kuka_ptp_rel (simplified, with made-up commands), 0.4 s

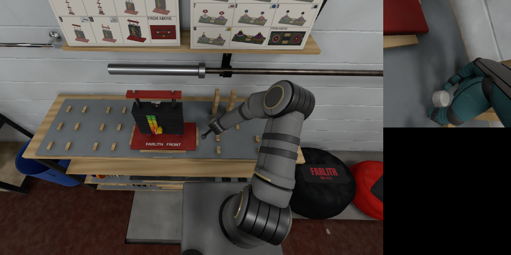R joints 21 55 31 115 -144 35 107, 510 43 25, 8 -28 -96, 96 28 0, 22, tips 13 15 105, 13 63 106, 5 37 62. Torso joints 590. Base. Head 0 57. Camera 14 164 787, 54 0 -84, 0 -100 0

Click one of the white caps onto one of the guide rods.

GRIP(12.6)
SET_thumb({thumb_x 0.0, thumb_y 4.5, thumb_z 0.1})
SET_index({index_x 0.1, index_y -7.5, index_z 0.1})
